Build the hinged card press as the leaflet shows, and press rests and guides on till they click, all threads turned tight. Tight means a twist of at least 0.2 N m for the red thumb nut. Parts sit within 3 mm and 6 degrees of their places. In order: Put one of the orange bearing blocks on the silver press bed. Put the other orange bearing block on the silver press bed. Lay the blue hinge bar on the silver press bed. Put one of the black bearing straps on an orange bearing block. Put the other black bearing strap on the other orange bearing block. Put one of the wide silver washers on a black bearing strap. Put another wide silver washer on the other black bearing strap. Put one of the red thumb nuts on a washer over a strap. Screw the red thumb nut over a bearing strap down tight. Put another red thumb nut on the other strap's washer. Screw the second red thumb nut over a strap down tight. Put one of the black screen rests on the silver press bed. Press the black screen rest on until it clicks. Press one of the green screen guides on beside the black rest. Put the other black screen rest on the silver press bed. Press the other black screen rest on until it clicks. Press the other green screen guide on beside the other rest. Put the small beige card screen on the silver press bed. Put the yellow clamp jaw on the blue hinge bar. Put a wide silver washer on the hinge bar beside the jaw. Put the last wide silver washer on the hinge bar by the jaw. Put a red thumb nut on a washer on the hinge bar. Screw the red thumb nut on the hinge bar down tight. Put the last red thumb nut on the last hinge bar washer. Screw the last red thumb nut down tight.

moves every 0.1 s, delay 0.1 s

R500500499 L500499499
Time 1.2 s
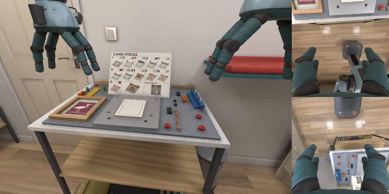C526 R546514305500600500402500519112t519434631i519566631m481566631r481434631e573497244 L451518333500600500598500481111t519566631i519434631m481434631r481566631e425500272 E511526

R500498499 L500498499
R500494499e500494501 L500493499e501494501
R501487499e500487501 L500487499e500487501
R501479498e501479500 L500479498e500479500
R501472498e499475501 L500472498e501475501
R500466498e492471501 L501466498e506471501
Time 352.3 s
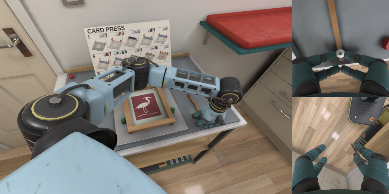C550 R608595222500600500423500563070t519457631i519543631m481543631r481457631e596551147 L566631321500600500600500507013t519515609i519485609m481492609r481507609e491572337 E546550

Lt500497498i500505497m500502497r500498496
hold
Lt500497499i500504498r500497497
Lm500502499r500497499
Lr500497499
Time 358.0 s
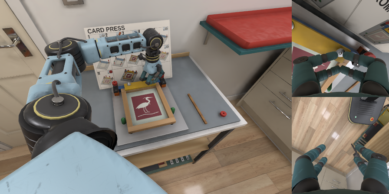C550 R608595222500600500423500563070t519457631i519543631m481543631r481457631e596551147 L509616373504600499572498569008t519512608i519487608m481494608r481506608e437559341 E546550

L499508499
hold
hold
hold
L499498499i500502500m500502499
L499496499t500499500i500501500m500501500r500499500
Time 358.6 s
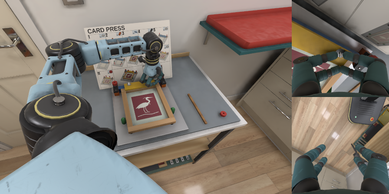C550 R608595222500600500423500563070t519457631i519543631m481543631r481457631e596551147 L509619373504600499572498569008t519512608i519488608m481494608r481506608e437560341 E546550

L499493500t500501500i500499500m500499500r500501500
L498491500t500504500i500497500m500497500r500503500
L493485500t500506500i500494500m500495500r500505500
L485480502t500514503i500486504m500482502r500518502
L471477505t500523514i500477515m500472512r500529512
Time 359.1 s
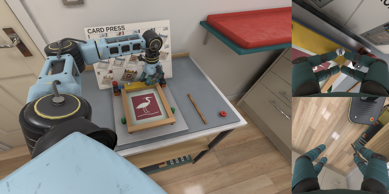C550 R608595222500600500423500563070t519457631i519543631m481543631r481457631e596551147 L508616373504600499572498569017t519517609i519484609m481490609r481510609e436559340 E546550

L457478508t500518511i500481511m500475511r500525511
L449483509t500511506
L447488509
L455492508
L466494506
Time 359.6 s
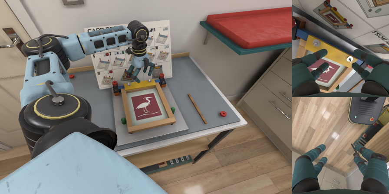C550 R608595222500600500423500563070t519457631i519543631m481543631r481457631e596551147 L493609376505600499572497569057t519537620i519463620m481463620r481537620e426554335 E546550

L480497503i500499500
L490498501
hold
hold
hold
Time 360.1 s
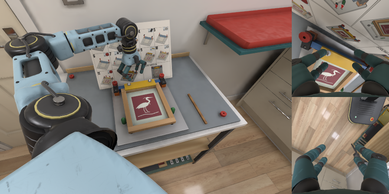C550 R608595222500600500423500563070t519457631i519543631m481543631r481457631e596551147 L484608378504600499572498569059t519538620i519462620m481462620r481537620e421552332 E546550

Lt500501500r500501500
Lt500504503i500496503m500496503r500505503
Lt500513509i500486509m500487509r500514509
Lt500520511i500480511m500480511r500520511
Lt500520508i500478508m500478508r500518509
Lt500513503i500484503m500483503r500516503
Lt500508500
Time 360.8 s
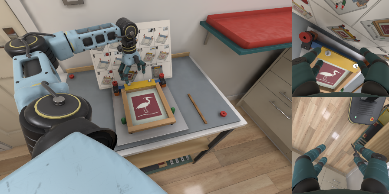C550 R608595222500600500423500563070t519457631i519543631m481543631r481457631e596551147 L484608378504600499572498569104t519561632i519440631m481440631r481559632e421552332 E546550

hold
Lm500499500
L498499499t500494500i500506500m500506500r500494500
L490499495500499500500t500488500i500512500m500512500r500488500
L479500490500498500500t500489500i500512500m500512500r500489500
